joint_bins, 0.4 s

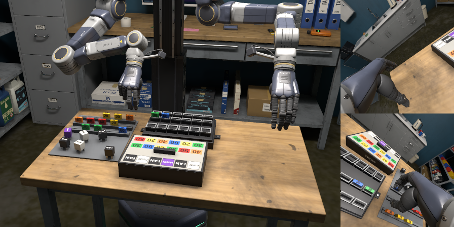R joints 26 55 -92 119 19 -102 81, 393 -29 993, 1 1 -100, 100 0 1, 33, tips 15 23 124, 24 70 125, 6 70 125, -10 42 63, -22 40 57. L joints 76 90 -91 79 88 -52 5, 548 454 1072, 0 -1 -100, -100 -1 0, 96, tips 15 12 123, 21 -106 124, 4 -106 125, -13 -107 122, -28 -104 102. Torso joints 664. Base. Camera 1526 317 1566, -87 -16 -46, -19 98 0

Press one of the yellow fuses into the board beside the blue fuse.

203 132 97 141 131 171 96 88 128 128 128 128 128 128 128 128 128 128 128 129 129 128 129 128 128 128 127 128 128 127 255 128 128 128 128 128 128 128 128 128 128 128 128 128 128 128 127 128 128 128
